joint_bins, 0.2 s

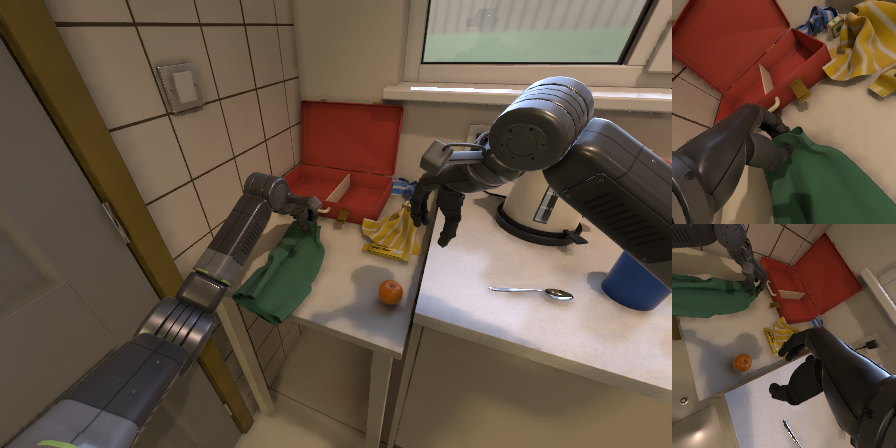R joints 93 20 -59 92 67 -89 30, 543 -7 1051, 0 0 -100, 82 57 0, 46, tips 15 17 124, 24 77 125, 6 78 125, -10 40 66, -21 39 60. L joints 62 25 -21 67 33 -73 3, 703 301 878, 10 -1 -99, -99 9 -10, 0, tips 16 -41 123, 24 -56 125, 5 -55 124, -10 -43 56, -22 -42 51. Torso joints 225. Base. Head 17 29. Camera 138 27 1329, 78 26 -57, 30 -95 -3

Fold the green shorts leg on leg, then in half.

128 129 128 130 128 127 129 121 128 128 128 128 128 128 128 128 128 128 128 128 128 128 128 127 129 128 131 128 127 129 0 128 128 128 128 128 128 128 128 128 128 128 128 128 128 128 128 150 126 128 128 128
